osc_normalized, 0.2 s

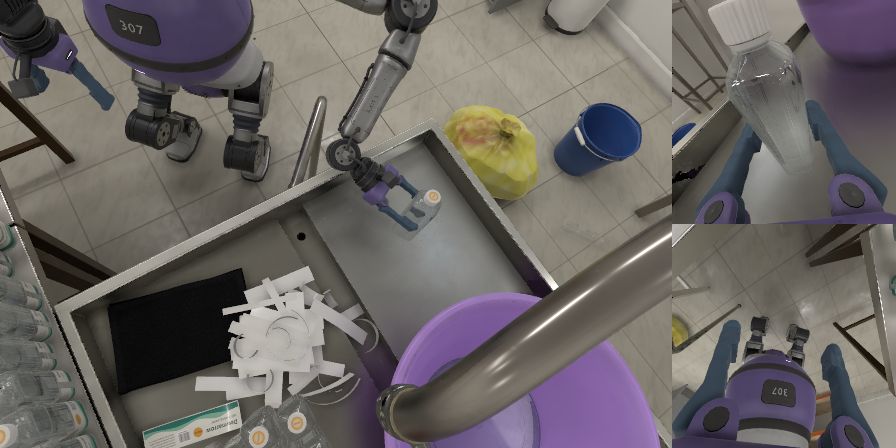R 442 58 1046, 0 0 -100, 0 -100 0, 100. L 408 723 858, 28 91 -29, 96 -29 0, 51. Camera 791 532 1684, -35 3 -94, -23 97 11

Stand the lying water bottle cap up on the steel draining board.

[0.000, 0.000, 0.000, 0.000, 0.000, 0.000, -1.00, 0.000, 0.000, -0.023, 0.000, 0.000, 0.000, 0.13]
